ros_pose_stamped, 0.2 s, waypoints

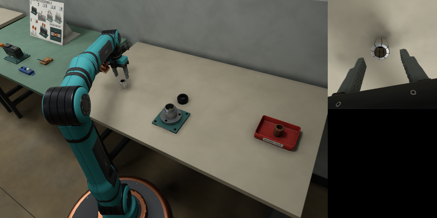R 529 335 92, 0 -1 -100, 23 -97 1, 61. Camera -106 -589 881, 50 50 -71, 62 -78 -11
pose: {position: {x: 0.5291, y: 0.3346, z: 0.0925}, orientation: {x: 0.993, y: 0.117, z: -0.002, w: 0.004}}
gripper: {position: 0.0606}

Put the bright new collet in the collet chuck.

pose: {position: {x: 0.5283, y: 0.3388, z: 0.0919}, orientation: {x: 0.993, y: 0.117, z: -0.003, w: 0.000}}
